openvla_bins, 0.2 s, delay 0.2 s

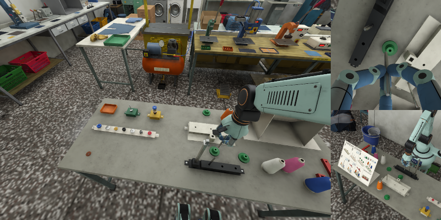R 262 130 539, 1 66 76, 15 -75 65, 3, tips 0 -8 146, 9 5 146, -8 4 146. Base. Camera 1483, 0 -65 -76

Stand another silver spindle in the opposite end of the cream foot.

114 109 159 128 128 128 0 128 128 128 128 128 128 128 128 128 128 128 128
